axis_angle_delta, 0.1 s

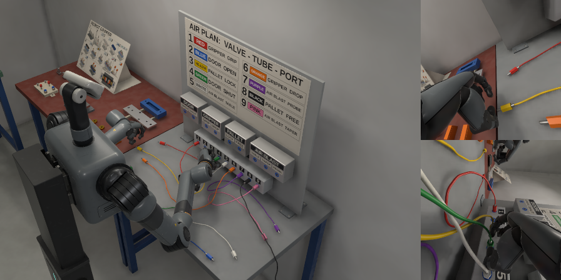R 637 60 85, 85 6 -53, 5 98 19, 10, tips 16 27 107, 25 64 109, 6 44 66, -13 42 59. L 449 436 47, 1 -1 -100, -89 -46 0, 9, tips 17 -28 107, 26 -64 109, 6 -44 75, -13 -40 67. Base. Camera -335 -1164 1485, 47 61 -63, 79 -61 0

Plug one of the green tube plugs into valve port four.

right position: -0.8 -0.2 0.0; gripper: 1.4; thumb: 0.0 -0.3 0.0; index: 0.0 0.2 0.0; middle: 0.0 0.0 0.6; ring: 0.0 -0.1 0.5
left position: 0.0 0.0 0.0; thumb: 0.0 0.0 0.0; index: 0.0 0.0 0.0; middle: 0.0 0.0 0.0; ring: 0.0 0.0 0.0
base: 0.0 0.0 0.0
